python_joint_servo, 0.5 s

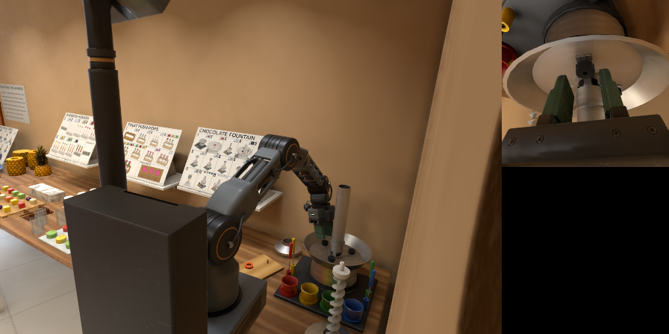R joints 12 53 74 -20 60 119, 580 -169 167, -15 -27 -95, 86 -50 0, 35. Torso joints 580. Base. Camera -481 -359 727, 86 42 -28, 44 -90 4
arm.servo_j([0.214, 0.932, 1.292, -0.345, 1.040, 2.077])
arm.gripper.move(0.035)
torso.move(0.580)
base.move(0.000, 0.000, 0.000)

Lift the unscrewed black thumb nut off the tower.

arm.servo_j([0.220, 0.951, 1.291, -0.348, 1.025, 2.087])
